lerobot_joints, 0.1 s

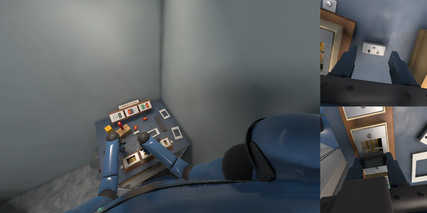R joints -36 1 96 0 -97 -64, 375 -1 91, 0 0 -100, 99 17 0, 46. L joints -4 3 88 0 -91 -65, 450 188 57, 0 0 -100, 94 35 0, 62. Torso joints 831. Base. Camera 103 -21 932, 60 -18 -78, -28 -96 0
{"right_j1.pos": -36.0, "right_j2.pos": 1.3, "right_j3.pos": 95.6, "right_j4.pos": 0.0, "right_j5.pos": -96.9, "right_j6.pos": -63.5, "right_grip.pos": 49, "left_j1.pos": -4.4, "left_j2.pos": 2.6, "left_j3.pos": 87.9, "left_j4.pos": -0.1, "left_j5.pos": -90.7, "left_j6.pos": -65.3, "left_grip.pos": 66, "t1.pos": 831.3, "forward.pos": 0.0, "left.pos": 0.0, "turn_left.pos": 0.0}

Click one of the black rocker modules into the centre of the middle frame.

{"right_j1.pos": -35.9, "right_j2.pos": 1.2, "right_j3.pos": 95.3, "right_j4.pos": 0.0, "right_j5.pos": -96.5, "right_j6.pos": -63.6, "right_grip.pos": 39, "left_j1.pos": -4.4, "left_j2.pos": 2.6, "left_j3.pos": 87.9, "left_j4.pos": -0.1, "left_j5.pos": -90.7, "left_j6.pos": -65.3, "left_grip.pos": 66, "t1.pos": 831.3, "forward.pos": 0.0, "left.pos": 0.0, "turn_left.pos": 0.0}
